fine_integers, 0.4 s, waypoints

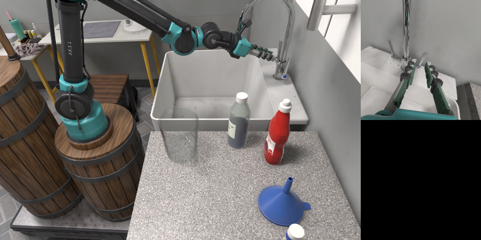R 964 120 466, 88 19 -43, 21 -98 0, 24. Camera 724 -779 961, -11 73 -68, 99 8 -7
96354,11984,46610,-25477,-2751,-16059,2431

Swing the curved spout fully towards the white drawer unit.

84189,11882,55283,-25441,-2761,-16149,5023
